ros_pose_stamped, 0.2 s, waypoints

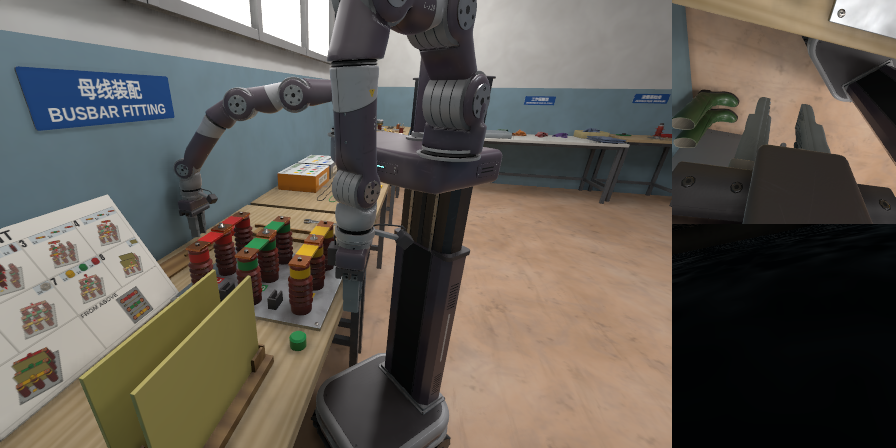R 498 -458 900, 0 1 -100, -72 -70 0, 24. L 324 226 983, 0 1 -100, -70 -72 0, 27. Base. Camera 618 631 1351, -49 -78 -39, -85 53 1
right_pose: {position: {x: 0.4978, y: -0.4578, z: 0.9004}, orientation: {x: -0.922, y: 0.388, z: 0.004, w: 0.004}}
right_gripper: {position: 0.0239}
left_pose: {position: {x: 0.3243, y: 0.2258, z: 0.9831}, orientation: {x: -0.927, y: 0.376, z: 0.001, w: 0.003}}
left_gripper: {position: 0.0268}
base: {forward: 0.0000, left: 0.0000, turn_left: 0.000}

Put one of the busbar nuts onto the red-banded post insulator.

right_pose: {position: {x: 0.4983, y: -0.4581, z: 0.8989}, orientation: {x: -0.922, y: 0.388, z: -0.002, w: 0.002}}
left_pose: {position: {x: 0.3241, y: 0.2261, z: 0.9830}, orientation: {x: -0.927, y: 0.376, z: 0.001, w: 0.002}}
